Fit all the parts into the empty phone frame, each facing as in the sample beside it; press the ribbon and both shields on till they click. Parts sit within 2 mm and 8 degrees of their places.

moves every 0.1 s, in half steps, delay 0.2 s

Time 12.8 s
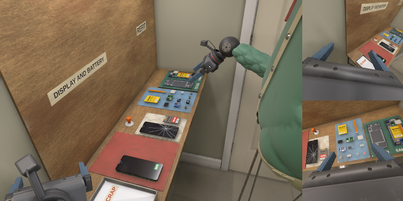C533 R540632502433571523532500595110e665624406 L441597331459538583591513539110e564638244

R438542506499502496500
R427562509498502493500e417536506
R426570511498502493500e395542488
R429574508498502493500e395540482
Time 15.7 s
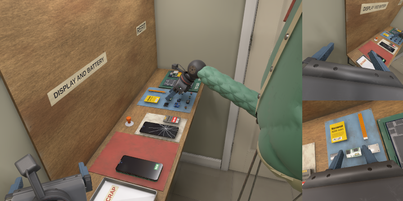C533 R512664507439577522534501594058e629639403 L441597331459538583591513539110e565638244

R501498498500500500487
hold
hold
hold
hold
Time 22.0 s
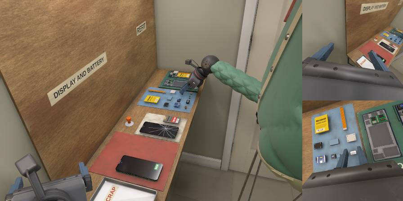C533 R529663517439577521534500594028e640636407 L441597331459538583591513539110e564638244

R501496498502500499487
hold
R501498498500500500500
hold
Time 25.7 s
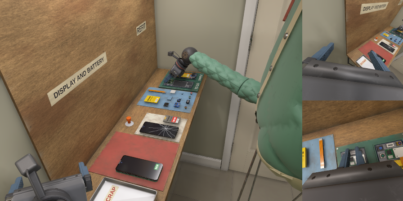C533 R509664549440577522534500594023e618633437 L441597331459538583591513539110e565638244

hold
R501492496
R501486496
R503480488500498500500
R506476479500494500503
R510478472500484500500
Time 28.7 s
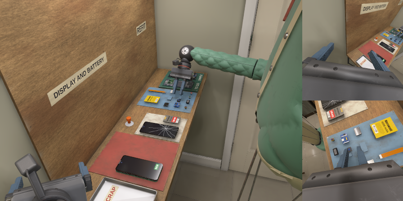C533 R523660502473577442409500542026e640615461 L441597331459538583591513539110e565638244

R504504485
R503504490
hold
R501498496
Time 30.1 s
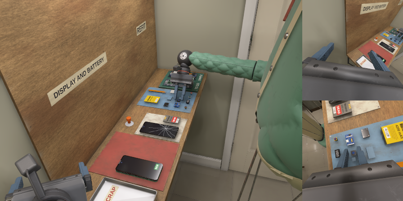C533 R524665498477577440407500536026e640615460 L441597331459538583591513539110e565638244

R501498496500500500487
R501496498
hold
hold
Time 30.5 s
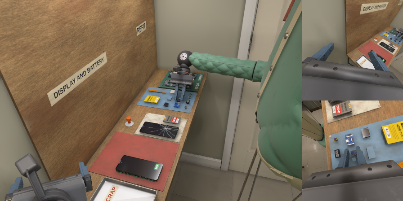C533 R524665498477577440407500536015e640615460 L441597331459538583591513539110e565638244

hold
R501496498500500500497
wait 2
R501492498
R501486498
R498478506
R495474517
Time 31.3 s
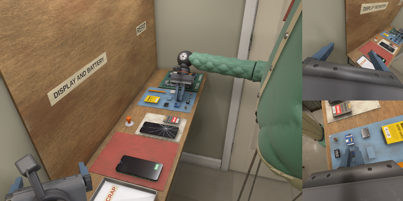C533 R524665498477577440407500536015e640615460 L441597331459538583591513539110e565638244

R487474540
R478476558
R473480576
R470484585
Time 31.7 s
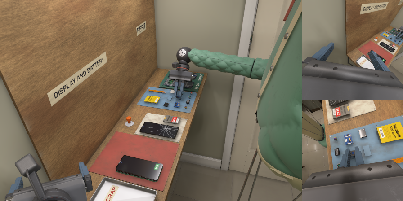C533 R522661502477577440407500536015e638614463 L441597331459538583591513539110e565638244

R469486591
R467490590
R471494583502500501500
R473498576
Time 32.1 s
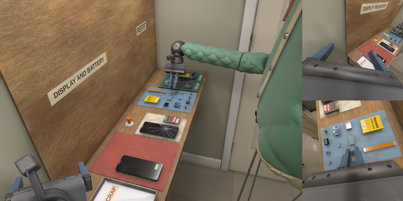C533 R515658522477576439407501536015e623609476 L441597331459538583591513539110e565638244

R479502561
R485504546
R492504529
R496504515
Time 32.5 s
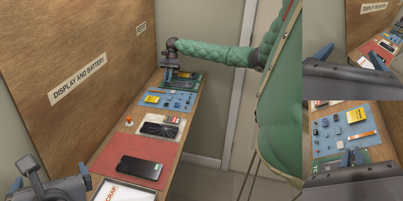C533 R510659537477576439407500536015e612605482 L441597331459538583591513539110e565638244

R499502504
hold
hold
hold
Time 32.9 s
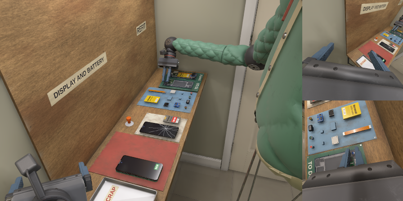C533 R509660540477577440407500536015e610604483 L441597331459538583591513539110e565638244

R501498498
R501500498
R499504496
R499508496
R501512496
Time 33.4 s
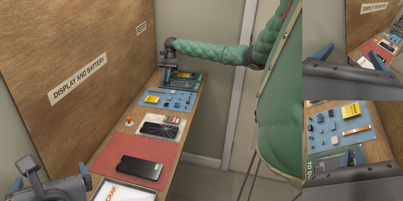C533 R509661540477577440407500536015e609605483 L441597331459538583591513539110e565638244

R503510497
hold
R501498498500500500506
R501498498
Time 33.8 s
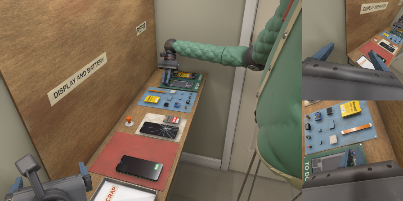C533 R509663540477577440407500536015e609605483 L441597331459538583591513539110e565638244

hold
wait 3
R501492496
R501488496
R507480491502502501500
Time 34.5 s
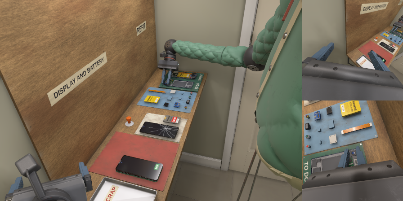C533 R509663540477576440407500536021e609605483 L441597331459538583591513539110e565638244

R512476485502508501500
R516478480500516500500
R519482476500526500500
R520486472500532500500
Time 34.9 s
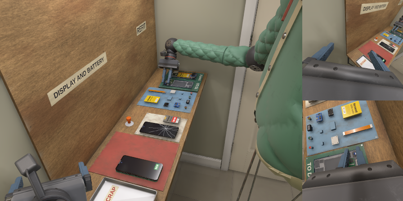C533 R510660538475577441408500539021e615606481 L441597331459538583591513539110e565638244

R523490471499536502500
R523492471499538502500
R524492471500538500500
R523492469500540500500
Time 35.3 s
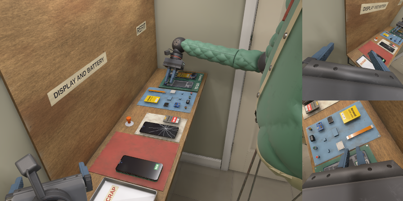C533 R514658534464577447417500556021e624610474 L441597331459538583591513539110e565638244

R523492469500540500500
R523496469500538500500
R525494470500538500500
R525496470499538502500
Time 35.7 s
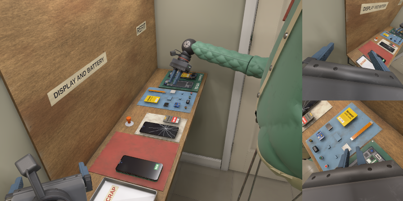C533 R519657528449577461439500579021e638617458 L441597331459538583591513539110e565638244

R525496470499538502500
R523498469500538500500
R523498469500538500500
R523498469500538500500
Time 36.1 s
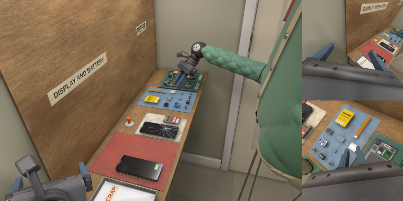C533 R524657522440577476462500593021e646622443 L441597331459538583591513539110e565638244

R523498469500538500500
R523498471500538500500
R525500470500538500500
R525500470500538500500
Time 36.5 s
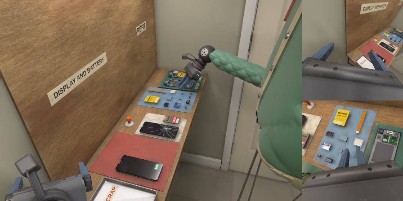C533 R529657516436577493489500599021e650627426 L441597331459538583591513539110e565638244

R523500469500536500500
R521502470500536500500
R520500474502532501500
R519504476502528501500
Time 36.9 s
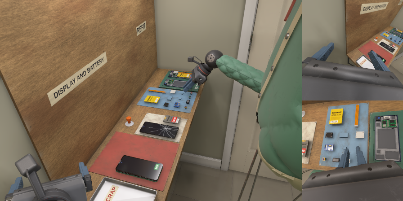C533 R533658510437577510515500599021e650631408 L441597331459538583591513539110e564638244

R515504481500520500500
R512506485500512500500
R510506488e506500485
R506504493e509498498
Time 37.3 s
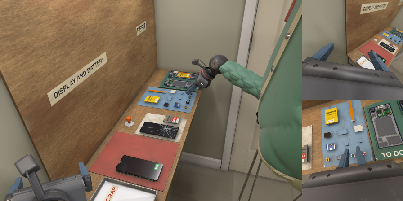C533 R537659506439577521533500594021e648634396 L441597331459538583591513539110e564638244

Re503498503
hold
hold
hold
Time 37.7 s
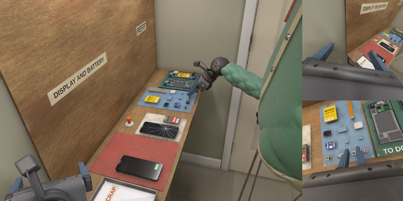C533 R538660505440577522534500594021e649633395 L441597331459538583591513539110e564638244

R501504498
R501508498
R501512498
R501512498
hold
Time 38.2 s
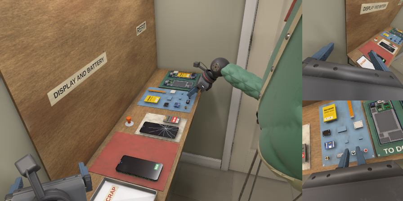C533 R538661505440577522534500594021e649633395 L441597331459538583591513539110e564638244

R501500496
hold
R501498498500500500488
hold
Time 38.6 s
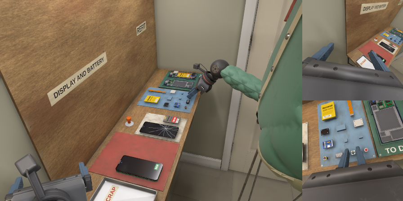C533 R538664505440577522534500594021e648634395 L441597331459538583591513539110e564638244

hold
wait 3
R502494499
R502488499
R496480505
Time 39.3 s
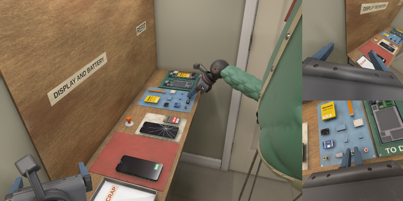C533 R538663505440577522534500594011e648634395 L441597331459538583591513539110e564638244

R488474513
R476474533
R465476551
R455482564e456508575
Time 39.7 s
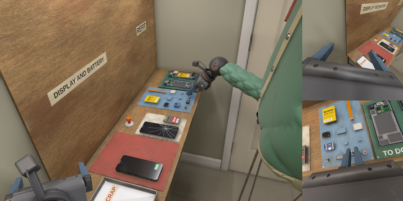C533 R535659508440577522534500594011e646634399 L441597331459538583591513539110e564638244

R449488573e451506582
R446490576e446504583
R449494573
R451496572
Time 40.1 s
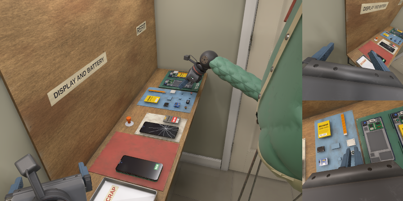C533 R525658523440577521534500594011e636635415 L441597331459538583591513539110e564638244

R455500564
R463504550
R473504538
R483506522
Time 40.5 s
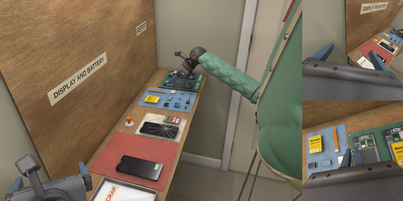C533 R516658537439577521534500594011e626635427 L441597331459538583591513539110e564638244

R492504512
R499502504
R500498500
hold
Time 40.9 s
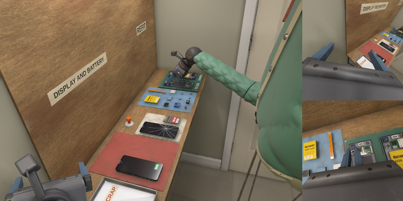C533 R513660541440577522534500594011e623635430 L441597331459538583591513539110e565638244

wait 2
R503502497
R503508497e503498505
R502512499
R502510499
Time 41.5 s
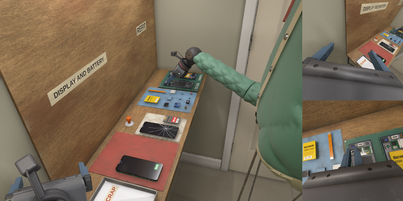C533 R513661541440577522534500594011e623635430 L441597331459538583591513539110e565638244

R501506498
R501500496500500500506
hold
hold
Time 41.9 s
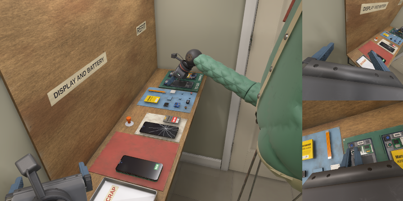C533 R513663541440577522534500594011e623635430 L441597331459538583591513539110e565638244

hold
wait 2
R501492498
R501488496
R504480487
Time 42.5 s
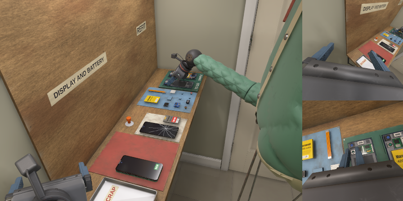C533 R513663541440577522534500594017e623635430 L441597331459538583591513539110e565638244

R507474473500500500503
R514474450
R520478429
R525484409
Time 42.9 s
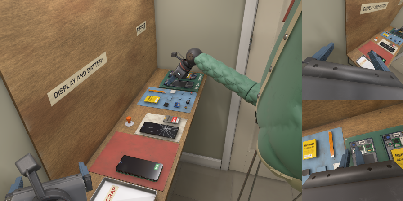C533 R514660537440577522534500594020e626636426 L441597331459538583591513539110e565638244

R530488398e546504423
R531492394e547502420
R531494396e544500417
R528498398e538500413
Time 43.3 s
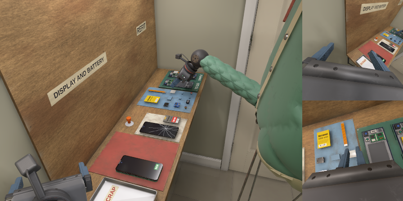C533 R519657521440577522534500594020e632637415 L441597331459538583591513539110e565638244

R528500398e538496413
R527502402e536492414
R525502409e532490420
R521506425
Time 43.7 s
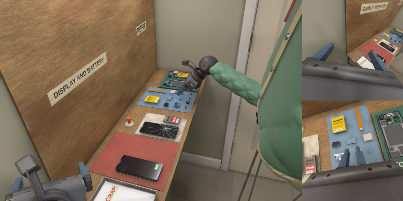C533 R525657498440577522534500594020e643636392 L441597331459538583591513539110e564638244

R515508444
R512510464
R505506481
R503504490
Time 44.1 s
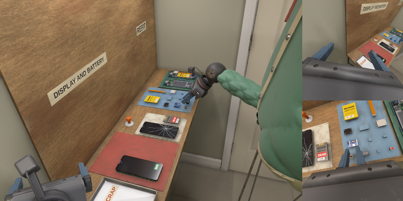C533 R529659484440577522534500594020e647634380 L441597330459538583591513539110e564638244

R503502497
hold
R502498499
hold
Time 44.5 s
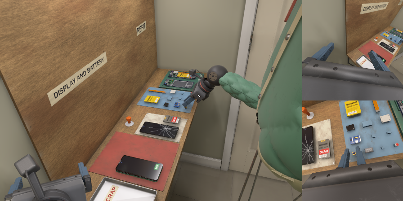C533 R530660482440577522534500594020e647634379 L441597331459538583591513539110e564638244

hold
R502504499
R502510499
R501512498
R500510500
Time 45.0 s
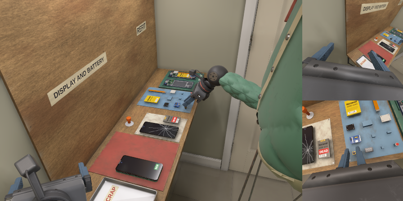C533 R530661482440577522534500594020e647634378 L441597330459538583591513539110e564638244

R500508500
hold
hold
R502498499500500500488
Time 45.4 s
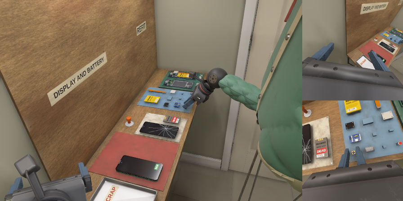C533 R529663482440577522534500594020e647634378 L441597330459538583591513539110e564638244

hold
hold
hold
hold
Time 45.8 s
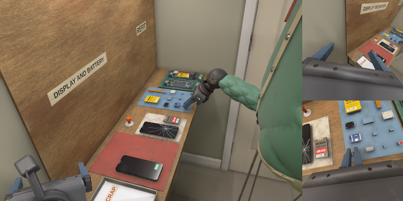C533 R530663482440577521534500594009e647634378 L441597330459538583591513539110e564638244

hold
hold
hold
R502498501
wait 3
R502494499
R501490502
R499482512e500502521
R493476527
R488476553
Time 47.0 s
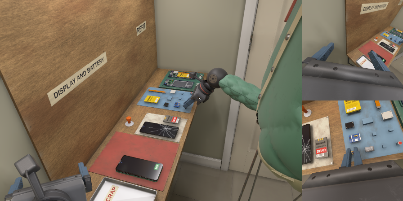C533 R530662483440577521534500594009e647634379 L441597330459538583591513539110e564638244

R482482574
R478484594e469510591
R477486599e467506597
R475488605e462504600
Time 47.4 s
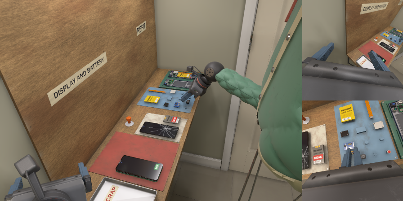C533 R526659495440577521534500594009e642636393 L441597330459538583591513539110e564638244

R475492607
R475494605502500501500
R475492607
R475494605e456490594
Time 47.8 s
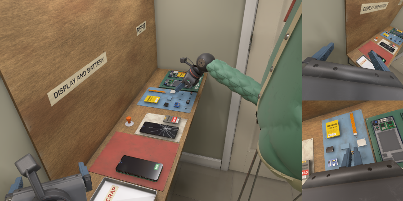C533 R521657517440577521534500594009e634637413 L441597331459538583591513539110e564638244

R474496603e456486592
R477500599e454484585
R478502587e455484573
R482502572
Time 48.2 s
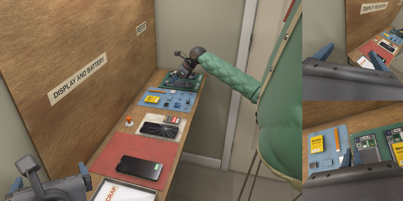C533 R516657539439577521533500594009e625634431 L441597331459538583591513539110e565638244

R487502556
R493504533
R497502518
R500500506
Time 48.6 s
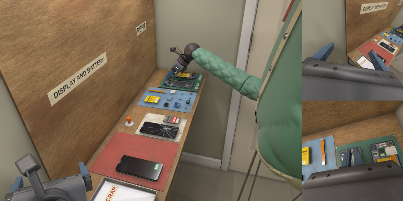C533 R512659553439577521533500594009e619632441 L441597331459538583591513539110e565638244

R499498502
hold
hold
hold
